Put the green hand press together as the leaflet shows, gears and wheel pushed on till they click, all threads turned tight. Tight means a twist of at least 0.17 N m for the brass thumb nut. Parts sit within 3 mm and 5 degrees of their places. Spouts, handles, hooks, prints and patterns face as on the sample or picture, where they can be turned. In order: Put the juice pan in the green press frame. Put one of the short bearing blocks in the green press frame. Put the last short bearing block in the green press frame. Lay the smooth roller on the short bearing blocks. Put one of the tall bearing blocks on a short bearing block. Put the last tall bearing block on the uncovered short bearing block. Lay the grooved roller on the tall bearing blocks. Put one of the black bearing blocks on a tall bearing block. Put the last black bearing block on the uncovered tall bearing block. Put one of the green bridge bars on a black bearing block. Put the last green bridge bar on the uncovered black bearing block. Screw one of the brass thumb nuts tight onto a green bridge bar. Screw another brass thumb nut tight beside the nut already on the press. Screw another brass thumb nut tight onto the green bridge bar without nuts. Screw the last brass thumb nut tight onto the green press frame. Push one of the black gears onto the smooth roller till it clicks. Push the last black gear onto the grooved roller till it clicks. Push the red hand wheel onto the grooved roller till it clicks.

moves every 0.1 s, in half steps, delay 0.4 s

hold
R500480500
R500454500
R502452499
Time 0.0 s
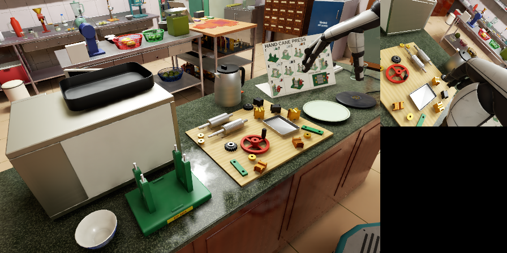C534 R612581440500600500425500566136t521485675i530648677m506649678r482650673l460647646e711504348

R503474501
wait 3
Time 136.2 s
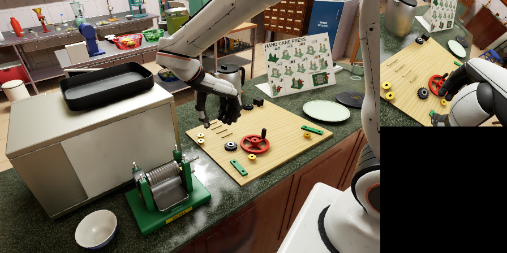C534 R515608422500600499584501555041t521535677i530598678m506598678r482598673l461602655e557495339

R576530603502500499500
R572530608
R568528608
R564528609504498499500
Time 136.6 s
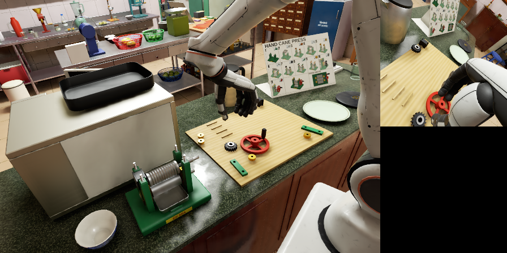C534 R530613440500600499584501555041t521535677i530598678m506598678r482598673l461602655e558496345

R562528610
R559528612
R556528612
R557528614
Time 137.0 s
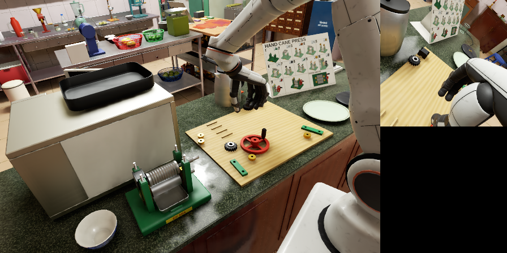C534 R545620463500600498583501555041t521535677i530598678m506598678r482598673l461602655e559502359

R556528612
R553528607
R551526601
R545524588
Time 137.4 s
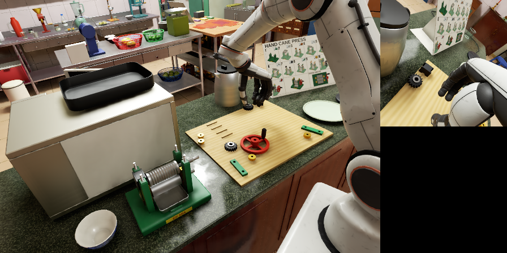C534 R558626487500600498583501556041t521535677i530598678m506598678r482598673l461602655e560513375

R536524572
R525524551
R515522529
R506514513504498499500
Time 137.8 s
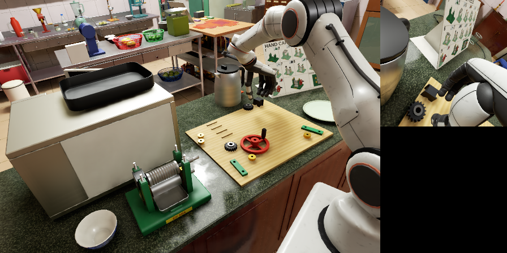C534 R569632509500600498583501556041t521535677i530598678m506598678r482598673l461602655e563529391

hold
hold
hold
hold
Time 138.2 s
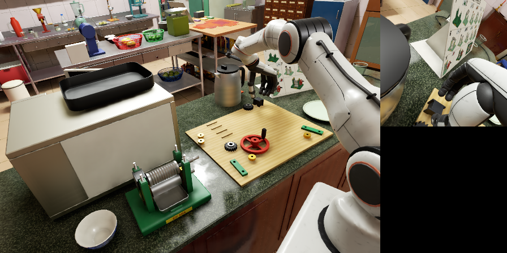C534 R573637519500600499583501556041t521535677i530598678m506598678r482598673l461602655e565542398

hold
R498498497
R498496497
R498496497
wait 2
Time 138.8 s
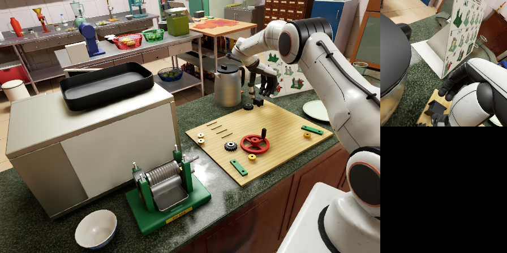C534 R574637519500600500583500556041t521535677i530598678m506598678r482598673l461602655e565542399

hold
R504510495
R510520493501502502500
R508528494
R502524496
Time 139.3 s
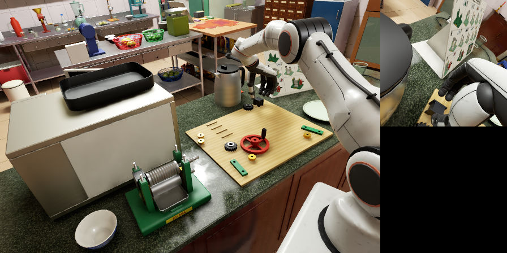C534 R573637519500600500583500556041t521535677i530598678m506598678r482598673l461602655e565542398

R499516496
R501502497
R501494497500500500500
hold
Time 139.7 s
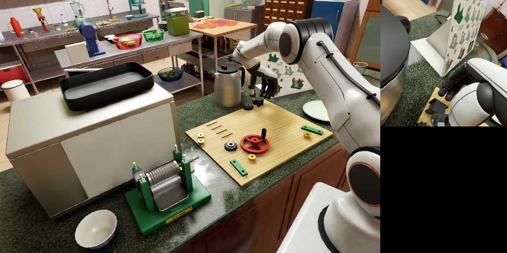C534 R574641518499600500583500556041t521535677i530598678m506598678r482598673l461602655e566543399

hold
Rt500504500i500497500m500498500r500497500l500497500
Rt500506500i500495500m500495500r500495500l500495500
Rt500506500i500495500r500495500l500495500
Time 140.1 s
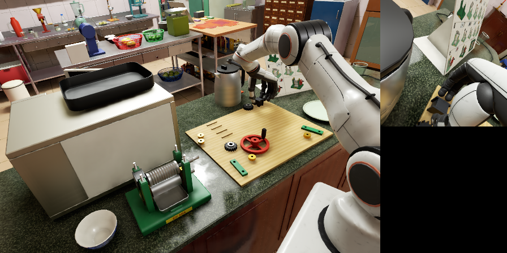C534 R574643518500600500583500556041t521535677i530598678m506598678r482598673l461602655e566544399

Rt500506500i500495500m500495500r500495500l501495500
Rt500505500i500495500m500495500r500495500l501494500
Rt500500499i500495500m500495500r500495500l500495500
Rt500502499i500499500m499500500r500495500l500495500
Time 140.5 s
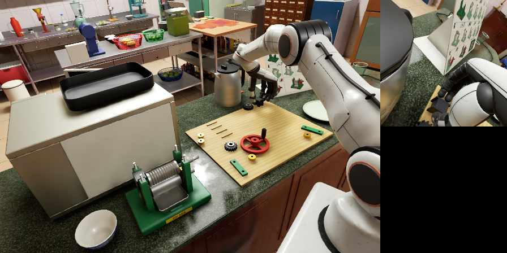C534 R574643518500600500583501556033t521540677i529594678m506595678r482594673l460598655e566544399

Rt501509498i500497499m500500499
Rt501515496i500495498m500499499
Rt502517496i500493498m500497499
Ri500492498m500496499
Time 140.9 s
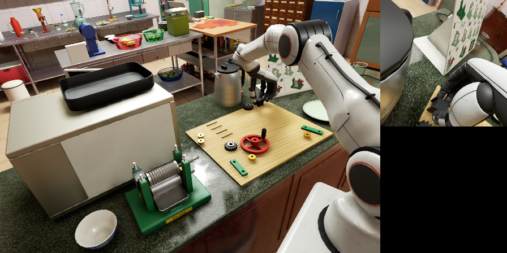C534 R574643518500600500583500556027t521541677i530589678m506590678r482587673l461590655e566544399

Rt501514496m500495498
Ri499491497
hold
hold
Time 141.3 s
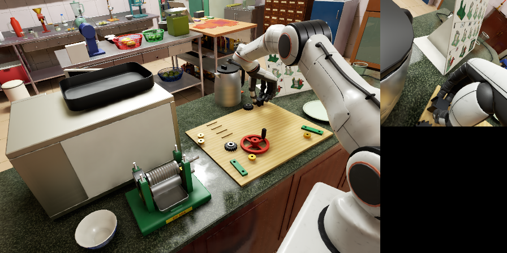C534 R574643518500600500583500556024t521546676i530591678m506591678r482585673l461588655e566544399

R501480497
R497462492
R480450470
R460450440
R444452420499502498500
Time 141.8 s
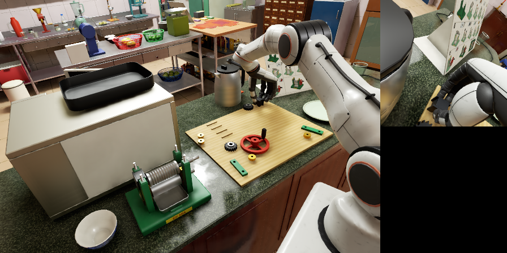C534 R574643518500600500583500556024t521545676i529591678m505591678r482585673l461588655e566544399

R436458408
R433468403
R434468402
R433468400498502501500
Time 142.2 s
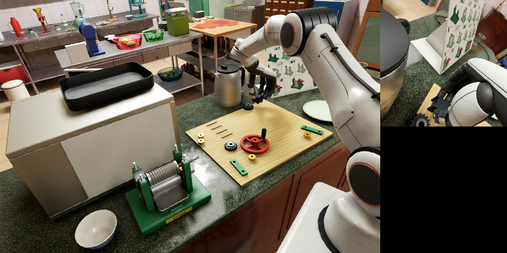C534 R570635512499600500583500556024t521546676i529591678m505591678r482585673l461588655e564534394

R431466397
R431468402
R431468402496502501500
R430468400
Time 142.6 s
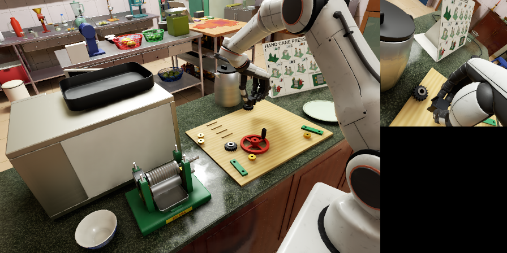C534 R554627490500600501584499555024t521546676i529591678m505591678r482585673l461588655e558515377

R430468400
R433468400497502499500
R434470402
R431470402
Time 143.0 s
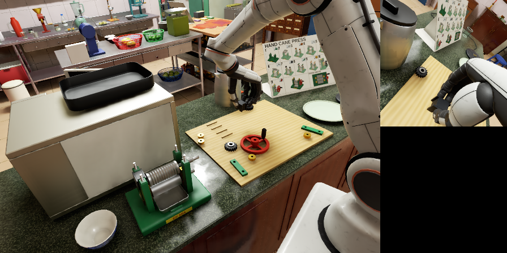C534 R541621472500600501584500554024t521546676i529591678m505591678r482585673l461588655e556508367

R431468402497500502500
R433468400
R433468400498502501500
R433468403
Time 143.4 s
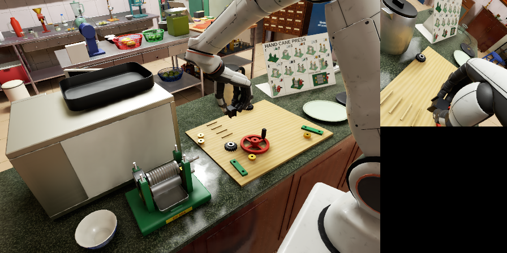C534 R526615451500600501585499553024t521546676i529591678m505591678r482585673l461588655e553501354

R430468400
R433470400496502501500
R433470400
R430468400
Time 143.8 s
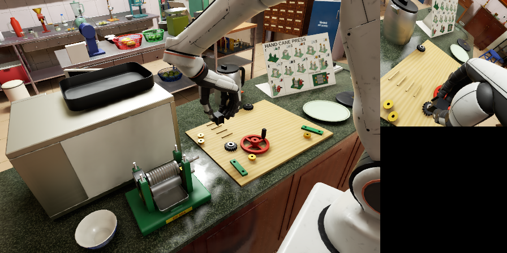C534 R512609430500600502585499552024t521546676i529591678m505591678r482585673l461588655e553497344

R431468402
R437476410497502502500
R447484425
R465496449
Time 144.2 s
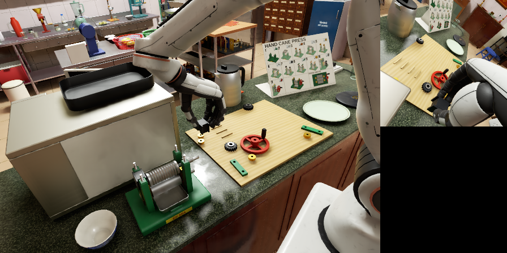C534 R497602409500600502586499551024t521546676i529591678m505591678r482585673l461588655e551496336

R481504472t501513497
R495506489
hold
R502498499
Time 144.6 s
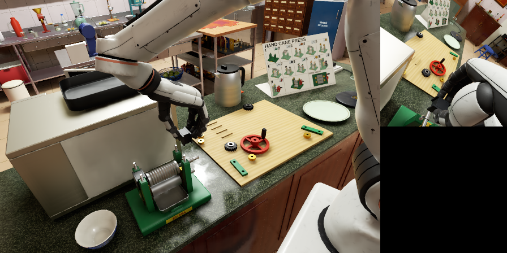C534 R483597390500600502586499550024t521546676i529591678m505591678r482585673l461588655e547497332

hold
hold
hold
R504498502
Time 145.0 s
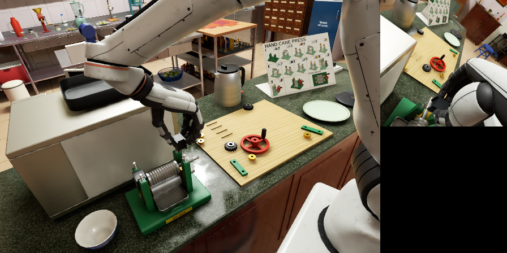C534 R481599386499600501586500550024t521545677i529591678m505591678r482585673l461588655e545497331

R507498503
hold
hold
hold
R502506499
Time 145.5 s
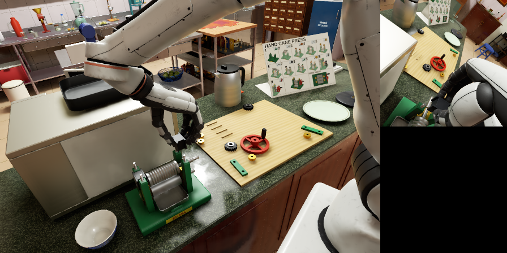C534 R480599386499600500586501551024t521545677i529591678m505591678r482585673l461588655e545497331

R499516498
R499528498
R502536499500498500500
R503544501
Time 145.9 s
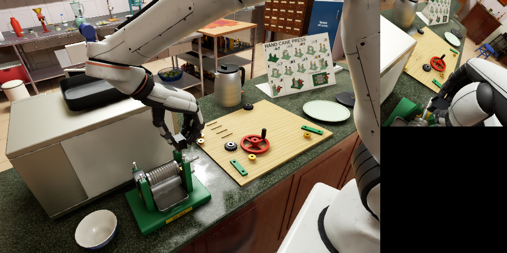C534 R481599387499600500586501551024t521545677i529591678m505591678r482585673l461588655e546497331

R503548501
R503542498
R504532499
R503516501
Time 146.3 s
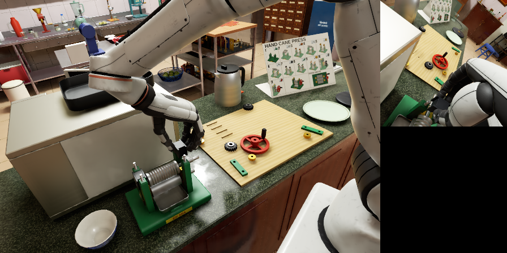C534 R480606386500600500586500551024t521545677i529591678m505591678r482585673l461588655e543498332

R503508501
hold
hold
hold
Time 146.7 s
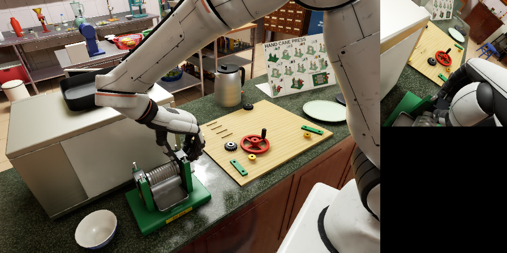C534 R480615387499600500586500551024t521545677i529591678m505591678r482585673l461588655e539500333

R502498499t500507498i500495499m500498499
Rt499500500i500499500m500499500
R503498501t500499500i500501500m500501500r500501500l500501500
Rt500498500i500502500m500502500r500502500l500502500
Rt500498500i500502500m500503500r500503500l500503500
Rt500498500i500503500m500503500r500503500l500503500
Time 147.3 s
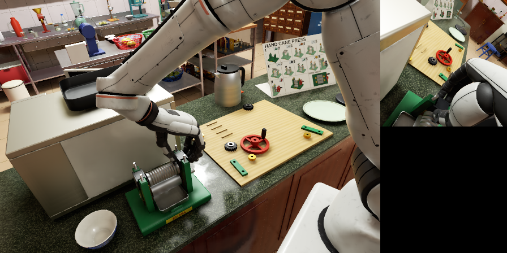C534 R480616386499600500586500551025t521545677i529591678m505591678r482585673l461588655e539501333

Rt500493500i500504500m500504500r500510500l500510500
Rt501494500i500502500m500502500
Ri500501500
hold
